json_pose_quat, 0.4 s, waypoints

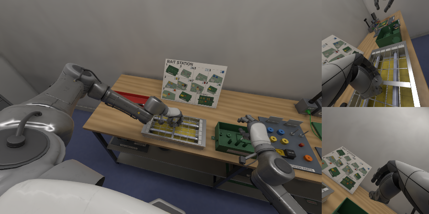R 608 -181 213, 67 22 -71, 67 22 71, 25, tips 15 30 134, 26 71 136, 7 71 136, -11 44 71. L 587 135 66, 0 -10 -100, -69 72 -7, 25, tips 14 -24 134, 25 -66 135, 7 -65 134, -11 -47 60. Base. Head 24 49. Camera 127 31 760, 60 26 -75, 40 -92 0
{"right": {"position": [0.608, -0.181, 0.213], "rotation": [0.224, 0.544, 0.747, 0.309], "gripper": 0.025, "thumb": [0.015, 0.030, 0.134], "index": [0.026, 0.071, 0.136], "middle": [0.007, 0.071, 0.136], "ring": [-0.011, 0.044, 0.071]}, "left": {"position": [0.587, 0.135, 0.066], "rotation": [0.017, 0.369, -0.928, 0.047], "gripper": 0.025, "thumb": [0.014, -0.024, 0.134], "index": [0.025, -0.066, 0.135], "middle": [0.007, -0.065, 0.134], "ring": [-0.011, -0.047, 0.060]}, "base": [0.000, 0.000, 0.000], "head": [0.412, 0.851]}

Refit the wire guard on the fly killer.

{"right": {"thumb": [0.015, 0.030, 0.133], "middle": [0.007, 0.072, 0.136]}, "left": {"gripper": 0.041, "thumb": [0.013, -0.016, 0.134], "index": [0.026, -0.078, 0.136], "middle": [0.007, -0.078, 0.135], "ring": [-0.011, -0.045, 0.064]}}
